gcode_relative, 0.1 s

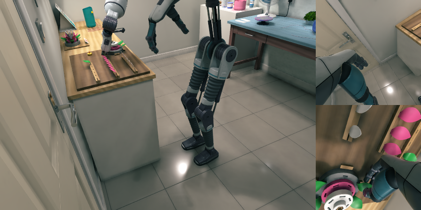R 529 -528 880, 1 -90 -45, 48 39 -79, 16, tips 21 40 153, 34 76 155, 9 76 155. L 419 350 1148, -30 0 -96, -96 0 30, 119, tips 22 14 152, 30 -130 154, 6 -130 154. Base. Camera 780 1089 1398, -30 -77 -56, -91 41 -7

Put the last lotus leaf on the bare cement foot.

T1 G91 G1 X0.3 Y2.2 Z1.6 A1.5 B-0.5 C1.0 S16.2
